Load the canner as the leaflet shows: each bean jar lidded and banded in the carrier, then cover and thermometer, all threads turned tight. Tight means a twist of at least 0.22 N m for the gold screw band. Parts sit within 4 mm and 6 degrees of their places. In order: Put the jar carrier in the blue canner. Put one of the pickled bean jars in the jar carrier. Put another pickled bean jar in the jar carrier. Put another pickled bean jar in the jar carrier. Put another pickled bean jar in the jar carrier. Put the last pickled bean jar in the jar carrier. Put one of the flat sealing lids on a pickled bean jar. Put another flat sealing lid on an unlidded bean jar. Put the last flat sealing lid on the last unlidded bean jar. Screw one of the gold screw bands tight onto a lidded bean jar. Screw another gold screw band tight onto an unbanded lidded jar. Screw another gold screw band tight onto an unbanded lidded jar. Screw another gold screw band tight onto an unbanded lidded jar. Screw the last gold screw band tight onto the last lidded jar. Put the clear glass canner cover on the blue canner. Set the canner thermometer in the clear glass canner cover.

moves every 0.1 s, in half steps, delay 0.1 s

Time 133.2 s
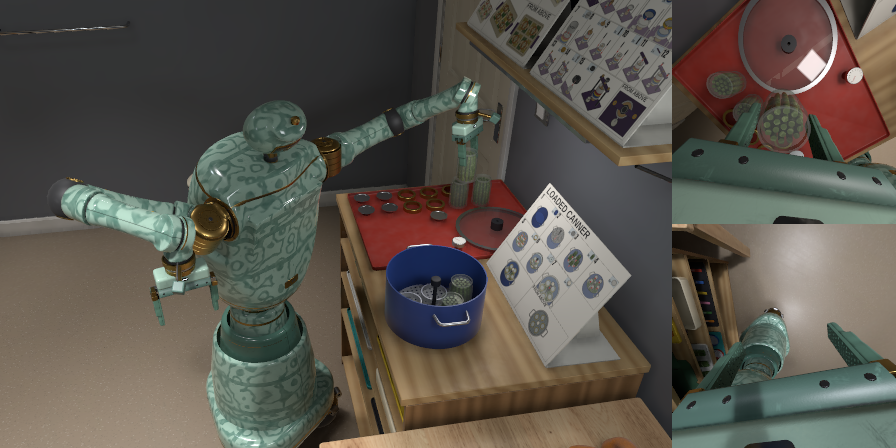C533 R419726510499600500409500459110e354668542 L604717671512599491436501423060e549700715

L452498383498518501500
L453498382498518501500
L452498383500518500500
L452498383500518500500
L453498384498516501500e536478432
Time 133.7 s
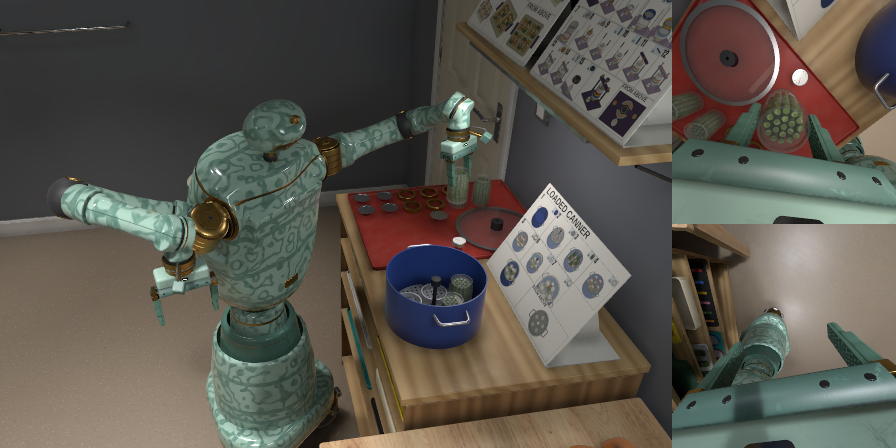C533 R419726510499600500409500459110e354668542 L591717639511599489424501435060e559698703

L453496384498516501500e533472424
L451496386500518500500
L450496384500518500500
L452498383498518501500
L453498384498516501500
